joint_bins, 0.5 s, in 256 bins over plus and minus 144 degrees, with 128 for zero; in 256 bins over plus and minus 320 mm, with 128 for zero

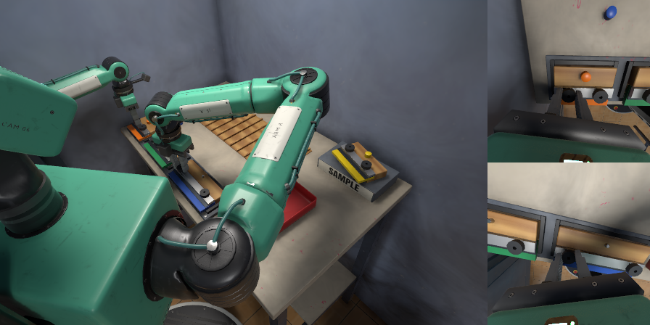R joints 100 17 -98 112 -83 81 110, 457 17 55, 0 0 -100, -29 -96 0, 25. L joints 89 42 -87 80 89 -92 -11, 687 295 52, -1 0 -100, -75 -66 1, 25. Torso joints 547. Base. Camera -114 -359 652, 70 21 -68, 21 -97 -9

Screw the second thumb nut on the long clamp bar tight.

128 128 128 128 128 128 128 82 128 128 128 128 128 128 128 93 128 128 128 128
